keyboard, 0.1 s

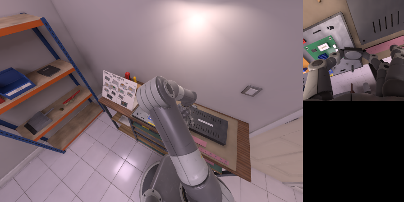R 245 775 416, 3 100 -3, 60 -4 -80, 54, tips 0 -40 176, 30 109 169, 0 37 178, -30 108 170. Base. Head 28 52. Camera 1742, 0 79 62, 100 0 0

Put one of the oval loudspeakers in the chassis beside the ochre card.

> a27 w7 q2 x15
